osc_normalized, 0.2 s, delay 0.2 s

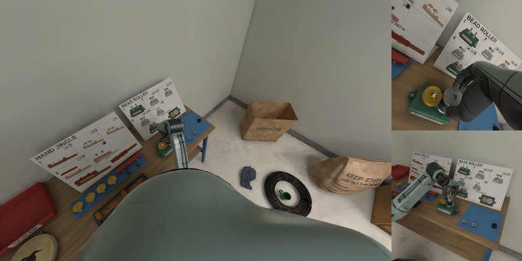R 575 75 123, 0 -1 -100, 90 45 0, 51, tips 20 20 149, 30 90 150, 8 89 150, -14 51 67. Camera 101 -15 841, 55 -12 -82, -21 -98 0

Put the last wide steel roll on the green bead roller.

[-0.008, -0.004, -0.067, -0.014, 0.002, 0.014, 0.38, 0.000, 0.000, 0.000, 0.000, 0.000, 0.000, 0.000, 0.000, 0.000, 0.000, 0.000, 0.000]
